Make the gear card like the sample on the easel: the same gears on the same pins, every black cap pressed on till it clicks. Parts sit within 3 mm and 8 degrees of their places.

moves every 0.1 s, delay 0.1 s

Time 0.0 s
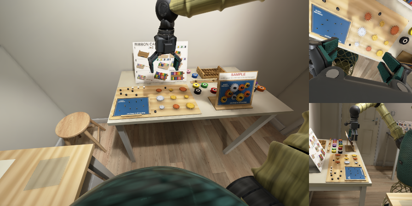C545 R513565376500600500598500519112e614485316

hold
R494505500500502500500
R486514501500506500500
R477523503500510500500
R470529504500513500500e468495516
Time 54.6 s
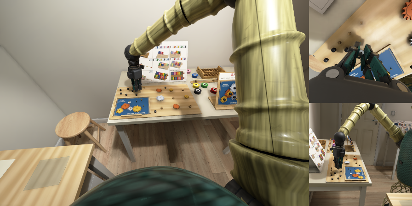C545 R472611399500600500559500420014e555489342

R519500467499523500500
R515501474499518499500e499482481
R511504481499514499500e498489488
R507505488500509500500e498494493
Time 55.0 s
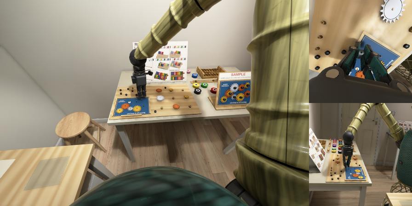C545 R481612384500600500528500404014e556478331

R504503493500505500500
R501501497
hold
hold
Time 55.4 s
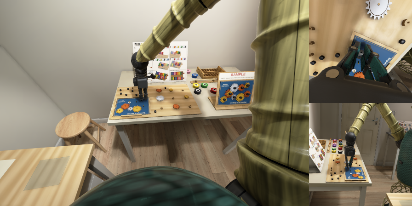C545 R483613381500600499519499402014e555476328

hold
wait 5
R500503500
R500505500
R500506500
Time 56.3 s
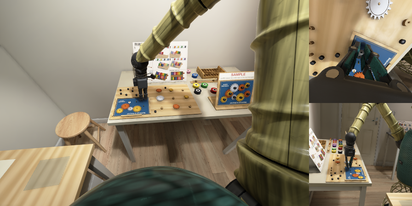C545 R483614381500600499519499402014e555476329

R500505500
R500503500
hold
R500500499
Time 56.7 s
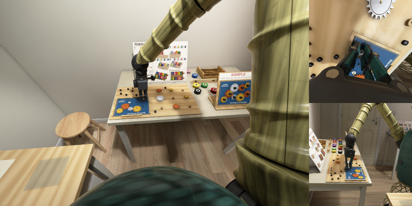C545 R483616381500600499519499402014e554477329

hold
hold
hold
R500504500
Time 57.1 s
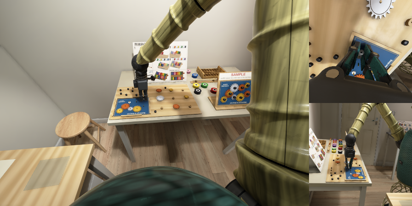C545 R483616381500600499519499402014e554477329

R500507500
R500505500
R500501500500500500510
R500500500500500500507
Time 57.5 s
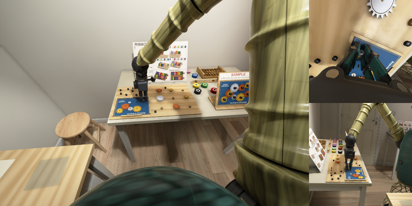C545 R483618381500600499519499402014e553478330

hold
hold
hold
hold
R500489500
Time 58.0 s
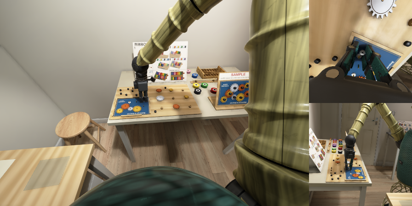C545 R483618381500600499519499402021e553478330

R501480501500499500532e513494493
R508482507500491501500
R517492516500482500500
R526498525500473500500
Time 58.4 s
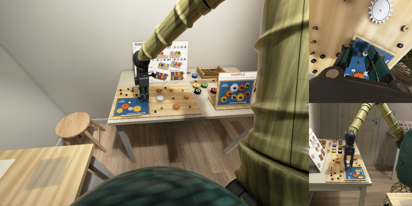C545 R486612383500600499529500404049e559477329

R530499529500467500500e547524519
R533499531500466500500e548528519
R532501531500466500500e543527516
R527501527500469500500e536524512
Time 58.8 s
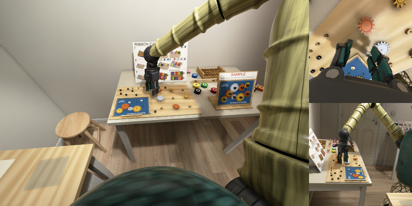C545 R499611396500600499570499429053e577486336

R523500522501475500500e528519508
R517501516501482500500
R511502510500488500500
R505502505500493500500
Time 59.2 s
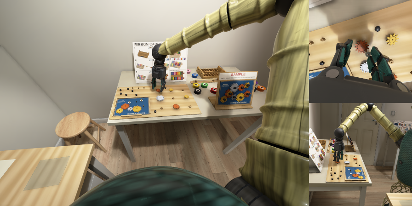C545 R508612405500600499590500457053e590495341

hold
R499499500
hold
hold
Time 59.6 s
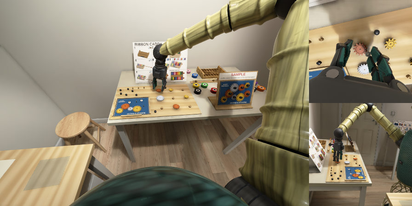C545 R509612406500600499592500461053e592497341

hold
R499505499
R499510499500499499500
R499511500
R499508500
